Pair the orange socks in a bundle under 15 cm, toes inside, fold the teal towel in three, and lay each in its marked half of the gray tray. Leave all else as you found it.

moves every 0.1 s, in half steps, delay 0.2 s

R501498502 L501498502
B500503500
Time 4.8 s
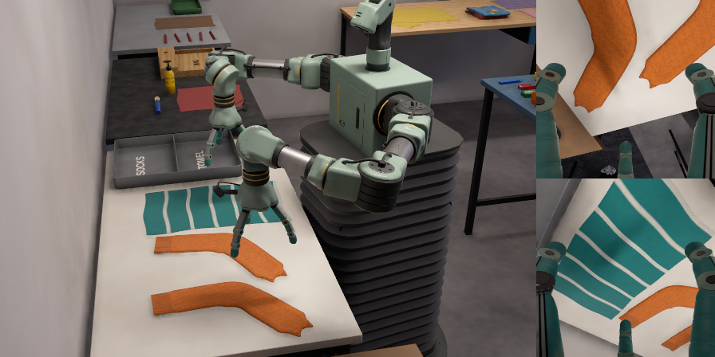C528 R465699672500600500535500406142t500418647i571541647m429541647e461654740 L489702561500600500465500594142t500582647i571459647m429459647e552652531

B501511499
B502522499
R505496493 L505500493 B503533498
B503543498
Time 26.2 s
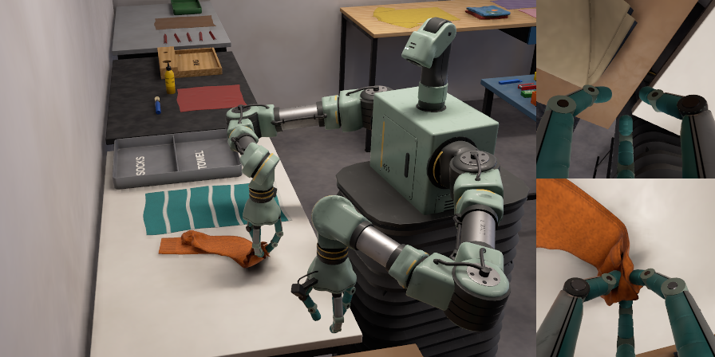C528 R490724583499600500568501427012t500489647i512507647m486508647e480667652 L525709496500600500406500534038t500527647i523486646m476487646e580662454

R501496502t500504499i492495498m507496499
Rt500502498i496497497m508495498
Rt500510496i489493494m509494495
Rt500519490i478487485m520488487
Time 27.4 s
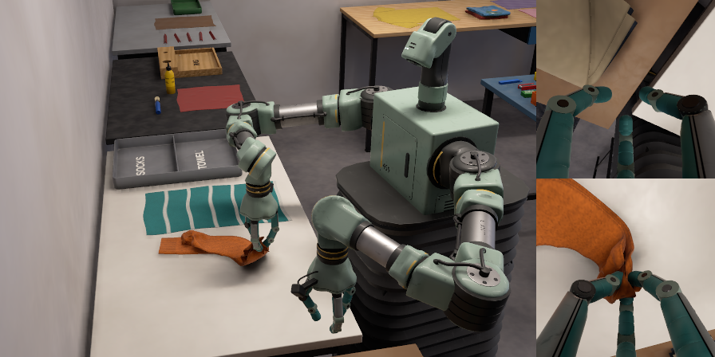C528 R489722584500600500569500428005t500492648i508506648m490507647e480666653 L525709496500600500406500534038t500527647i523486646m476487646e580662454

R445438542500466500500
R430442552500456500500
R421458556500450500500
R415484562500448500500
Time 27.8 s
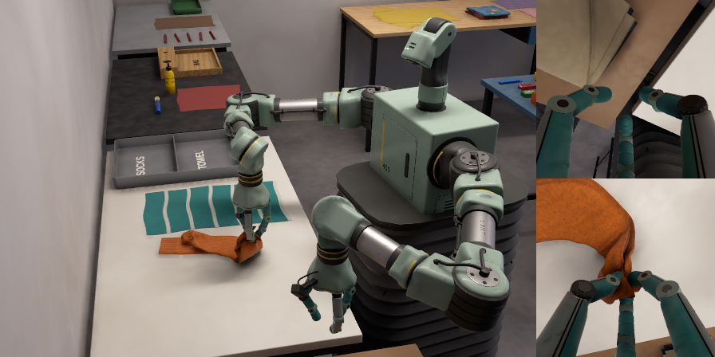C528 R483715588500600500578500437005t500492648i508506648m490507647e480660658 L525709496500600500406500534038t500527647i523486646m476487646e580662454

R415508562500446500500
R417532558500446500500
R424548554500448500500
R434558547501454502500
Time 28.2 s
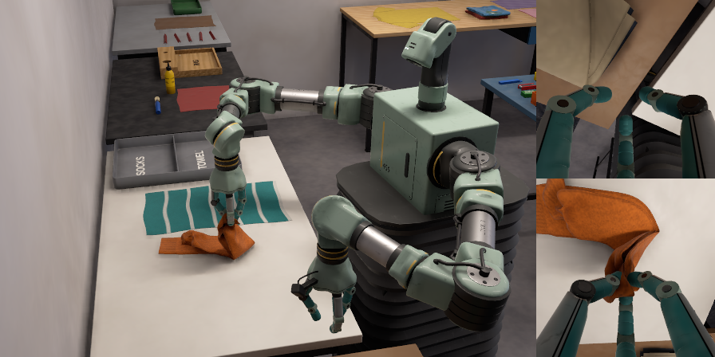C528 R468711598500600500594500465005t500492648i508507648m489506647e482653667 L525709496500600500406500534038t500527647i523486646m476487646e580662454

R447560541499462503500
R459558530499472503500
R470552524499480503500
R480540517501486502500
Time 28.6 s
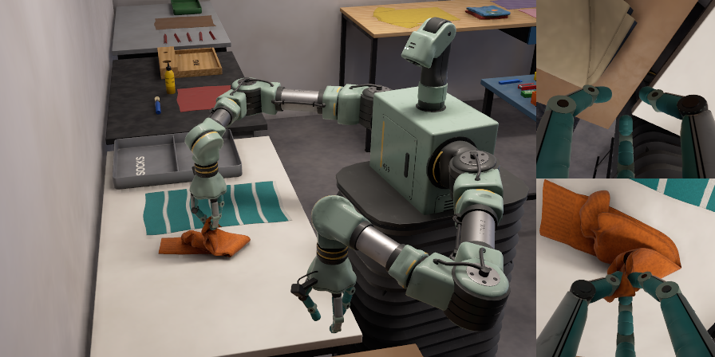C528 R455721607500600500600500493005t500492648i507507648m489506647e483656671 L525709496500600500406500534038t500527647i523486646m476487646e580662454

R486528512500490500500
R494514505500494500500
hold
hold
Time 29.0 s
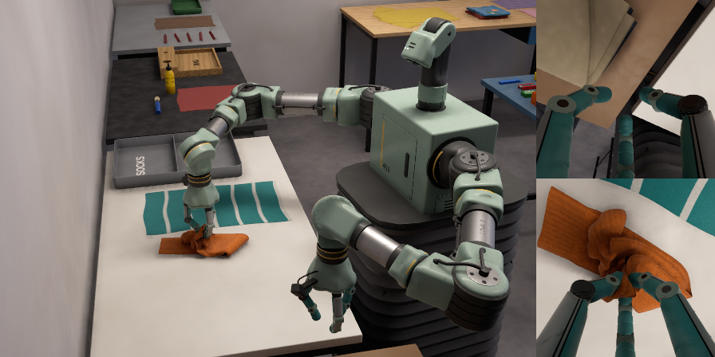C528 R450729610500600500600500504005t500492648i507507648m489506647e483660672 L525709496500600500406500534038t500527647i523486646m476487646e580662454

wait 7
Rt500524485i472480476m528485479
Rt500509492i486489487m514492488
Rt500486498i511503497m492505497
Rt500473499i524510498m479513499
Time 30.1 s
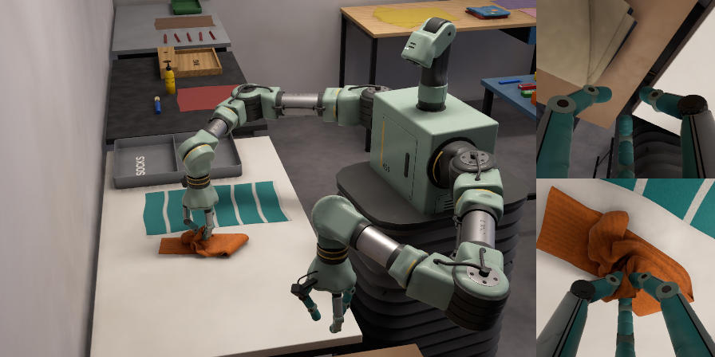C528 R450730610500600500600500505005t500492648i507507648m489506648e483660672 L525709496500600500406500534038t500527647i523486646m476487646e580662454

Rt500474500i528514500m477514501
Rt500479500
Rt500492500i509505501m493504501
Rt500498500i502501500
